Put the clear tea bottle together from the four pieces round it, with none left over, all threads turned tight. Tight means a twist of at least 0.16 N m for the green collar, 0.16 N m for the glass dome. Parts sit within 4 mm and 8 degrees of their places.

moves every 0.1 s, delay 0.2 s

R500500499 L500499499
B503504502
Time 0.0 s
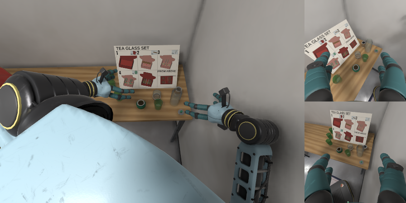C561 R545617315472565571594505533112t519434631i519566631m481566631r481434631e550614207 L461621343562555556562511422112t519566631i519434631m481434631r481566631e422591235 E541560

B510513506
B520524512
B529535518
B535543521
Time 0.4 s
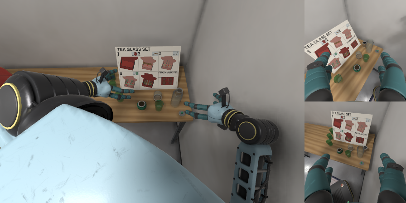C560 R545617316472564571594505533112t519434631i519566631m481566631r481434631e550614211 L460620344562554557562511422112t519566631i519434631m481434631r481566631e421592239 E541560

B537546522
B534544521
B529539519
B520530514
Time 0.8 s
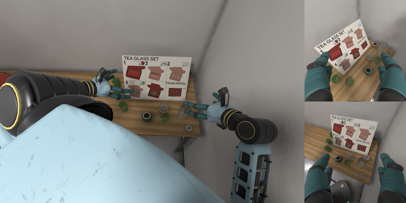C561 R543618315471565570594506533112t519434631i519566631m481566631r481434631e545613205 L459621342562555556562510422112t519566631i519434631m481434631r481566631e417591233 E541560

B509520505
hold
hold
L499502498
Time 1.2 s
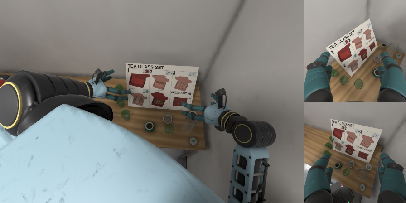C561 R540617313472565571594505533112t519434631i519566631m481566631r481434631e544614204 L456620340562555556562511422112t519566631i519434631m481434631r481566631e417590231 E541560

hold
hold
hold
hold
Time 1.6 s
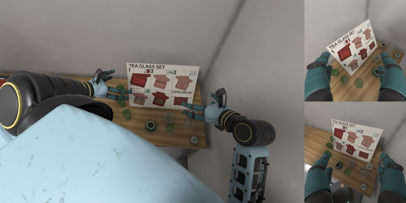C561 R540617314471564571594505533112t519434631i519566631m481566631r481434631e542614206 L456620342562555557562511422112t519566631i519434631m481434631r481566631e414590234 E541560

hold
R495500499
hold
L499503500
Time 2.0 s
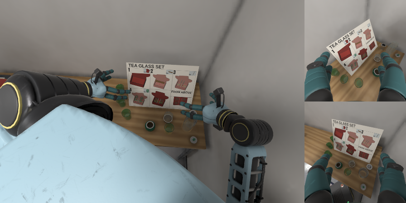C561 R539617314472564571594505533112t519434631i519566631m481566631r481434631e542614207 L455620342562554557562511422112t519566631i519434631m481434631r481566631e415590234 E541560

hold
R498500499 L497501499
R497503499e507503502 L496504499e502508503
R497510499e507509502 L496511499e502514503
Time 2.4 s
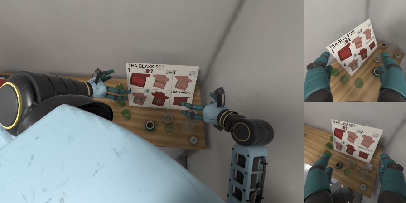C561 R539617314471564571594505533112t519434631i519566631m481566631r481434631e542614206 L455620342562555557562511422112t519566631i519434631m481434631r481566631e415590233 E541560

R498519500500500500500e507517502 L497520499e502523503
R498527500e507523501 L498528500e503528503
R498532500e506525500 L498533500e504531503
R497531500e506525500 L498532499e503531503
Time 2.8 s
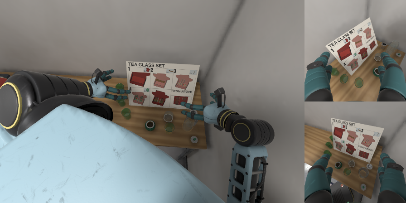C561 R539617314471564571594505533112t519434631i519566631m481566631r481434631e542614206 L455621342562555557562511422112t519566631i519434631m481434631r481566631e415590234 E541560

R497530500e506525500 L497532499e503530502
R497527499e507525502 L497528499e502529503
R498526499e507525502 L497528499e502530503
R498526500e507525502 L498527499e502530503
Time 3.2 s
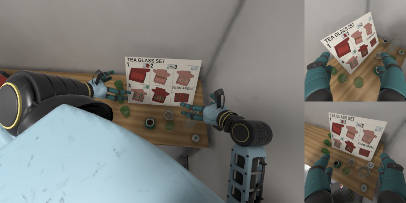C561 R539618314471564571594505533112t519434631i519566631m481566631r481434631e542614206 L455622342562555557562511422112t519566631i519434631m481434631r481566631e416591234 E541560

R498526500e507525503 L498527499500500500500e502530503
R497527500e507525502 L498527499e502530503
R497527500e506525502 L497528499e502530503
R497527500e506525502 L497528499e502530503
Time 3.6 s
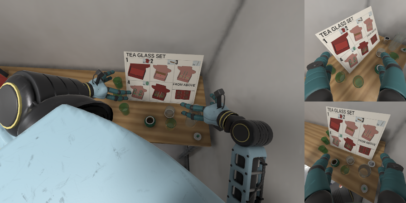C561 R539618314471564571594505533112t519434631i519566631m481566631r481434631e542614206 L455622342562555557562511422112t519566631i519434631m481434631r481566631e416591234 E541560

R498525500e506525503 L497527500e502530503
R498521500e507525504 L497523500e501530503
R498514500e508519504 L497516500e500523503
hold
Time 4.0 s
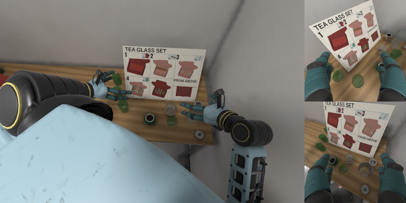C561 R540618314471564571594505533112t519434631i519566631m481566631r481434631e543614206 L455621342562554557562511422112t519566631i519434631m481434631r481566631e416591234 E541560

hold
hold
hold
E491497
E468489
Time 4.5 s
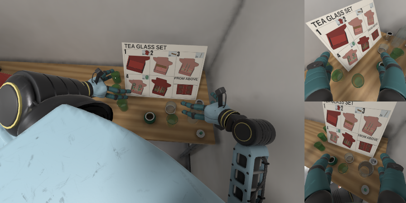C561 R540616314471564571594505533112t519434631i519566631m481566631r481434631e543614207 L455620342562554557562511422112t519566631i519434631m481434631r481566631e415590234 E541560

E438479
L498502499 E416471
E413470
E433477
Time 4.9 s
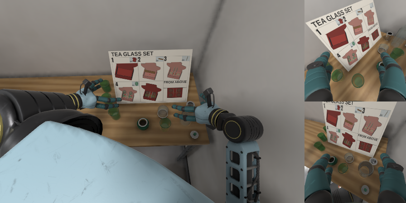C557 R523617320458564564586505551112t519434631i519566631m481566631r481434631e547615215 L435621331549554568576511436112t519566631i519434631m481434631r481566631e417591217 E530557

hold
hold
hold
hold
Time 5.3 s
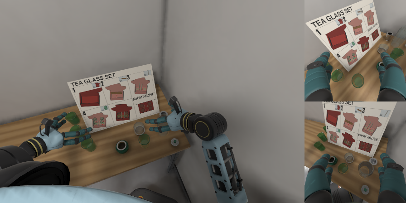C553 R502619323445564553572505569112t519434631i519566631m481566631r481434631e550616226 L414622314533554577588511455112t519566631i519434631m481434631r481566631e422593199 E517552

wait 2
R499503499501501500500t500501500i500499500m500499500r500501500 L499504498500501500500t500499500i500501500m500501500r500499500
R501508498504504499500t500512500i500488500m500488500r500512500 L503509499498506503500t500488500i500512500m500512500r500488500
R504516498508509499500 L509516500496513508500i500512500m500512500
R508527497514514499500t500511500i500489500m500489500r500511500 L518525502493522514500t500489500i500511500m500511500r500489500
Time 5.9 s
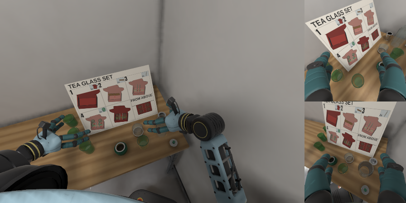C553 R502620323445563554573504569109t519438632i519563632m481563632r481437632e550616225 L414623313533555577588512454109t519563631i519437631m481437631r481563631e422593198 E516552

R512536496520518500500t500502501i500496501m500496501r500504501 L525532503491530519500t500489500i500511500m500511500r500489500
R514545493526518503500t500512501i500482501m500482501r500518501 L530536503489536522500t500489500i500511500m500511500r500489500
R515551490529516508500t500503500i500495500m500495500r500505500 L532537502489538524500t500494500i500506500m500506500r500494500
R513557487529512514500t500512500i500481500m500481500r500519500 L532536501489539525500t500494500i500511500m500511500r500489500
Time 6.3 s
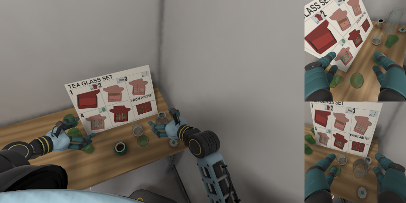C553 R506629323456550575584492554085t519449632i519550633m481550633r481450633e548617208 L423633314542569559566522428079t519547631i519451632m481451632r481549632e410594204 E516552

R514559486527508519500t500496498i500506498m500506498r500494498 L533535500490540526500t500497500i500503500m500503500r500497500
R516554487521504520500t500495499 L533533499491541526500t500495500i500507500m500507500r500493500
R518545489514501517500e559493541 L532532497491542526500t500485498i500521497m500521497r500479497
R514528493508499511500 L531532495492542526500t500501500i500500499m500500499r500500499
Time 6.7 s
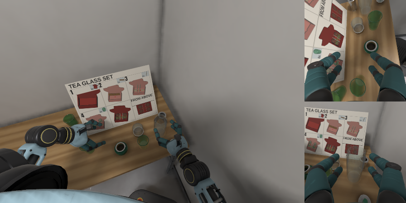C553 R510647320458516589590494543077t519452631i519545632m481545632r481455632e561615203 L435645314539587531519525405067t519541631i519458632m481458632r481542632e395596221 E516552

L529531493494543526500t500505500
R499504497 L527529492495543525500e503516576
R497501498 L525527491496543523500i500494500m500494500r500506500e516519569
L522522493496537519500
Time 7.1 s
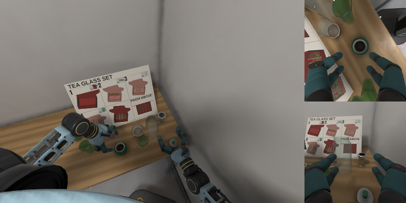C553 R513654318457505590590500544085t519449631i519550631m481550631r481450631e569614209 L446656312520598508464515408064t519541631i519461631m481461631r481540631e387598243 E516552

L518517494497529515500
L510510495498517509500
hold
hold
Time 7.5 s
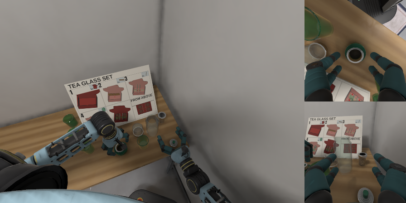C553 R513654318456505590590500544085t519449631i519550631m481550631r481450631e569614209 L452662310501600501431501427068t519542631i519458631m481458631r481542631e392602256 E516552

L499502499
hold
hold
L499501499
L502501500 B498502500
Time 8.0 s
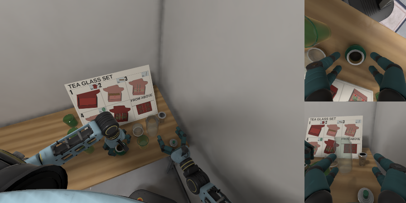C553 R513654318456505590590500544085t519449631i519550631m481550631r481450631e569614209 L453662310500600500430500429068t519542631i519458631m481458631r481542631e392602257 E516552

L505501501 B496505500
L508502502 B493508500
L508502503500500499500 B492510500
L510501503 B492510500
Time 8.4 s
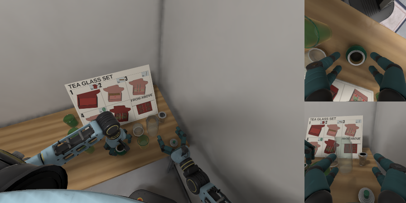C553 R512654318456505590590500544085t519449631i519550631m481550631r481450631e567613208 L453662310499600500430500429068t519542631i519458631m481458631r481542631e392603257 E516552

L511501504 B492510500
L513501505 B493509501
L512501504 B494508501
L508501502 B496505502
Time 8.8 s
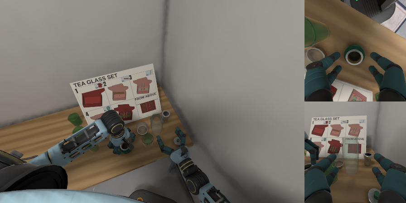C553 R512654317456506590590500544085t519449631i519550631m481550631r481450631e567614208 L459662312500600500430500429068t519542631i519458631m481458631r481542631e396605259 E516552

L504501501 B498502501
hold
hold
L498502499
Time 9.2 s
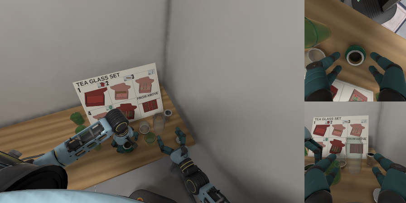C553 R512654317456505590590500544085t519449631i519550631m481550631r481450631e567614208 L461662313500600500430500429068t519542631i519458631m481458631r481542631e398606260 E516552

hold
hold
hold
R494494504500499501500t500503500i500497500m500497500r500503500 L498500498 B500500500
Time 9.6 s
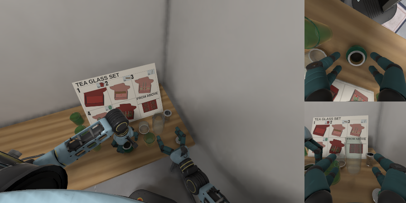C553 R512654317456505590590500544085t519449631i519550631m481550631r481450631e567614208 L461662313500600500430500429068t519542631i519458631m481458631r481542631e398606260 E516552

R490490511499498501500i500493501m500493501r500507501
R485492520t500511500i500482500m500482500r500518500 L499500499500500500500
R481498526499498499500t500503500i500494500m500494500r500506500
R480502528t500499500i500504500m500504500r500496500
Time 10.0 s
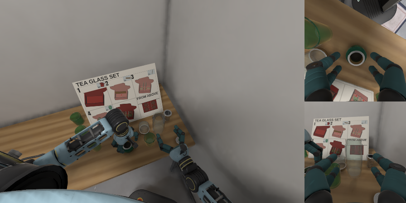C553 R510651321455506589589501545073t519454631i519543631m481543631r481457631e566614210 L461662313500600500430500429068t519542631i519458631m481458631r481542631e398606260 E516552

R481502527t500504500i500495500m500495500r500505500
R483502525t500504500i500495500m500495500r500505500
R485502521i500496500m500496500r500504500
R489501514t500504500i500495500m500495500r500505500
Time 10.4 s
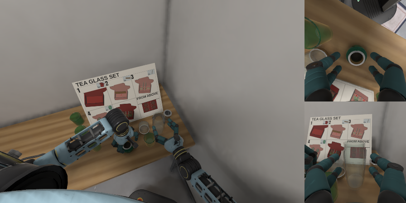C553 R504652331454506589589500546064t519458631i519538631m481538631r481462631e561615220 L461662312500600500430500429068t519542631i519458631m481458631r481542631e398606260 E516552

Rt500505500i500500499m500500499r500500499
hold
Rt500501500i500498500m500498500r500502500
Rt500509499i500481498m500482498r500517498
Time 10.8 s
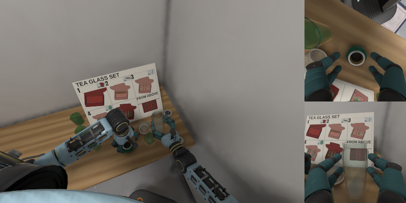C553 R502652334454506589589500546060t519462631i519538631m481538631r481462631e559615223 L461662312500600500430500429068t519542631i519458631m481458631r481542631e398606260 E516552

Rt500520496i500466492m500467492r500532493
Rt500527493i500459485m500459485r500541486
Ri500460486m500460486r500541486
Ri500460485
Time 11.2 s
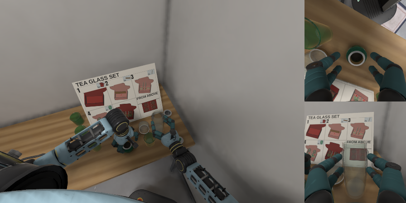C553 R502652335454506589589500546055t519464631i519535631m481535631r481464631e558615224 L461662313500600500430500429068t519542631i519458631m481458631r481542631e398606261 E516552

R498499499
R500492498
R504486497501501500500
R514485493501503500500
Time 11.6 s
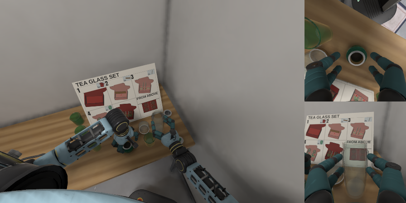C553 R502651334454507589589500546055t519464631i519535631m481535631r481464631e559615223 L461662312500600500430500429068t519542631i519458631m481458631r481542631e398606260 E516552

R523492489501505500500
R523500490500505500500
R515506493
R505510496
